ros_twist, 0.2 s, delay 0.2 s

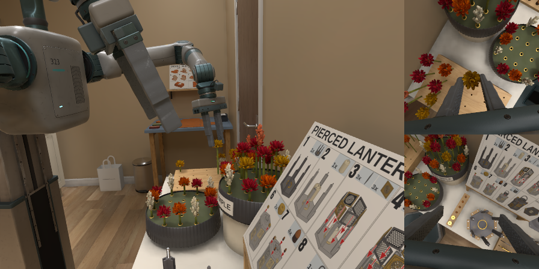R 515 -390 418, 34 16 -93, 43 -90 0, 128. L 593 111 235, 15 -16 -98, -74 -67 0, 38. Base. Camera 613 -779 475, -8 97 -23, 100 7 -5

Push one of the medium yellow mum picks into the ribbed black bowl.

right_twist: {linear: {x: 0.001, y: -0.002, z: -0.001}, angular: {x: 0.00, y: 0.00, z: 0.00}}
right_gripper: {position: 0.128}
left_twist: {linear: {x: -0.128, y: -0.178, z: 0.032}, angular: {x: 0.00, y: 0.00, z: 0.00}}
left_gripper: {position: 0.032}
cmd_vel: {linear: {x: 0.000, y: 0.000}, angular: {z: 0.00}}
